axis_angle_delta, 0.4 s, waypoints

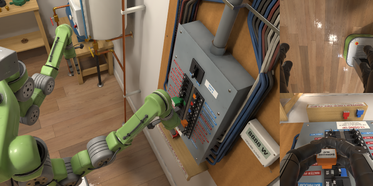R 646 -215 1196, 42 -1 -91, 2 100 0, 0, tips 18 -3 145, 18 6 146, -18 24 146, -18 -23 146. L 368 518 987, 0 0 -100, 0 -100 0, 126, tips 18 74 147, 18 -74 147, -18 -74 147, -18 74 147. Base. Camera 239 -660 2154, 28 55 -79, 91 -42 3

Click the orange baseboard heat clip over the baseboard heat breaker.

right position: 0.3 1.7 9.5; rotation: 0.81 0.57 0.12 0.1; thumb: 0.0 3.0 -2.2; index: 0.0 -4.3 -3.6; middle: 0.0 -4.5 -2.6; ring: 0.0 4.5 -2.6
left position: 0.0 0.0 0.0
base: 0.0 0.0 0.0
